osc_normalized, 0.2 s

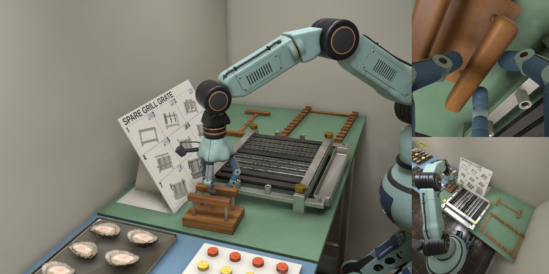R 538 266 85, 0 -1 -100, -23 -97 1, 41, tips 0 -29 147, 25 15 147, -25 14 147. Base. Camera 380 1325 664, 16 -91 -38, -99 -15 -4

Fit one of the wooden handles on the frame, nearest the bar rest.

[0.000, 0.000, 0.000, 0.000, 0.000, 0.000, 0.56, 0.000, 0.033, -0.001, -0.027, -0.020, -0.001, 0.034, -0.019, -0.001, 0.000, 0.000, 0.000]
